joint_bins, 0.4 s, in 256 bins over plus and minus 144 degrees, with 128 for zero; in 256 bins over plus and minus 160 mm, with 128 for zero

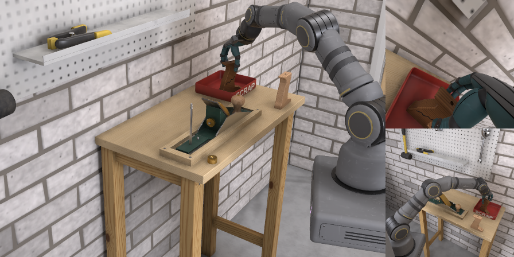R joints 40 45 -20 60 25 41 -17, 465 -468 97, 0 0 -100, 69 -72 0, 46, tips 13 10 104, 20 68 105, 5 69 105. Torso joints 442. Base. Camera 247 1173 669, 18 -88 -44, -98 -22 3

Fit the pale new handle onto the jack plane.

128 127 127 124 127 134 130 143 128 128 128 128 128 128 128 128 128 128 128 128 128
